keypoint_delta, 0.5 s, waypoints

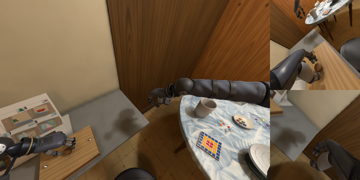R 121 442 351, 0 100 0, -72 0 70, 21, tips 15 29 124, 24 65 125, 6 64 125, -10 40 66, -22 39 60. L -349 529 128, 2 100 0, -83 2 -56, 41, tips 15 -19 125, 24 -75 126, 6 -74 125, -10 -41 63, -22 -40 58. Base. Camera 616, 0 68 73, 100 0 0

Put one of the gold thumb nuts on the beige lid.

R500500500504500496497500503t500500500i500500500m500501500l500500500 L500479499505500503497500498t500500500i499501499m500499500r500501503l501501502 B500500500
